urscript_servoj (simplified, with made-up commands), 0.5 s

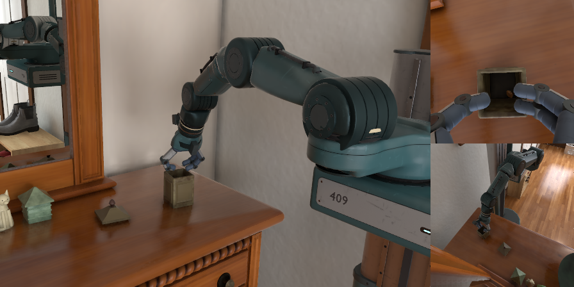R joints 9 94 71 52 1 32 87, 80 -546 94, -8 -41 -91, -98 20 0, 24, tips 0 -20 108, 10 18 109, -10 19 109. Torso joints 877. Camera 739 289 484, -65 -70 -29, -74 67 4
servoj([0.1551, 1.6433, 1.2472, 0.9109, 0.0248, 0.5523, 1.5233])
rq_move(198)
set_thumb([0.000, -0.020, 0.108])
set_index([0.010, 0.018, 0.109])
set_middle([-0.010, 0.019, 0.109])
set_torso([0.877])

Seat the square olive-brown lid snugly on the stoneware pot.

servoj([0.1410, 1.4669, 1.2396, 0.8814, -0.1227, 0.6140, 1.8321])
rq_move(190)
set_thumb([0.000, -0.021, 0.108])
set_index([0.010, 0.020, 0.109])
set_middle([-0.010, 0.021, 0.109])
